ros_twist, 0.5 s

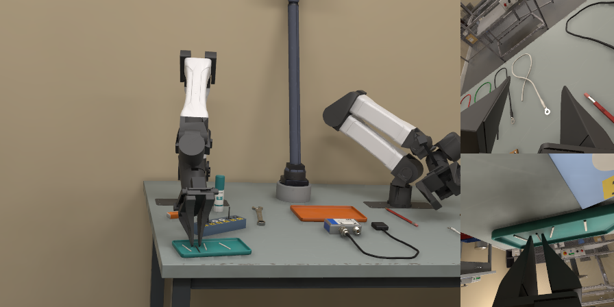R 460 -339 17, 65 6 -75, -9 100 0, 14. L 279 318 102, 91 -16 -38, -38 -68 -63, 75. Camera 2041 -552 523, -97 17 -19, 16 98 6

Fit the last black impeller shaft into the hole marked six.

right_twist: {linear: {x: 0.004, y: -0.001, z: 0.002}, angular: {x: -0.01, y: -0.02, z: 0.00}}
right_gripper: {position: 0.000}
left_twist: {linear: {x: 0.000, y: 0.000, z: 0.000}, angular: {x: 0.00, y: 0.00, z: 0.00}}
left_gripper: {position: 0.075}
